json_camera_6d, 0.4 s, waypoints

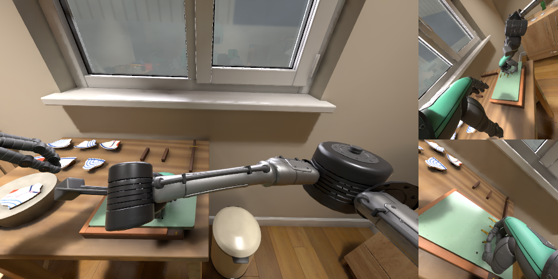R -121 170 371, -8 83 55, 3 -55 84, 0, tips 17 37 106, 19 54 107, 6 45 63, -10 43 56, -22 42 51. L -343 79 263, 18 73 67, -77 52 -36, 93, tips 15 8 124, 21 -101 126, 4 -101 126, -13 -102 122, -28 -102 104. Base. Camera 389, 3 -83 -56
{"right": {"position": [-0.121, 0.170, 0.371], "rotation": [-0.997, -0.077, -0.020, 0.025, -0.545, 0.838], "gripper": 0.000, "thumb": [0.017, 0.037, 0.106], "index": [0.019, 0.054, 0.107], "middle": [0.006, 0.045, 0.063], "ring": [-0.010, 0.043, 0.056], "little": [-0.022, 0.042, 0.051]}, "left": {"position": [-0.343, 0.079, 0.263], "rotation": [0.608, 0.450, -0.654, -0.774, 0.521, -0.360], "gripper": 0.093, "thumb": [0.015, 0.008, 0.124], "index": [0.021, -0.101, 0.126], "middle": [0.004, -0.101, 0.126], "ring": [-0.013, -0.102, 0.122], "little": [-0.028, -0.102, 0.104]}, "base": [0.000, 0.000, 0.000]}

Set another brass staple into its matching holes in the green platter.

{"right": {"position": [-0.122, 0.173, 0.373], "rotation": [-0.997, -0.076, -0.021, 0.024, -0.545, 0.838], "gripper": 0.000, "thumb": [0.018, 0.042, 0.104], "index": [0.019, 0.049, 0.105], "middle": [0.006, 0.045, 0.064], "ring": [-0.010, 0.043, 0.056], "little": [-0.022, 0.042, 0.051]}, "left": {"position": [-0.343, 0.079, 0.263], "rotation": [0.608, 0.450, -0.654, -0.774, 0.521, -0.361], "gripper": 0.093, "thumb": [0.015, 0.007, 0.124], "index": [0.021, -0.101, 0.126], "middle": [0.004, -0.101, 0.126], "ring": [-0.013, -0.101, 0.121], "little": [-0.028, -0.102, 0.104]}, "base": [0.000, 0.000, 0.000]}
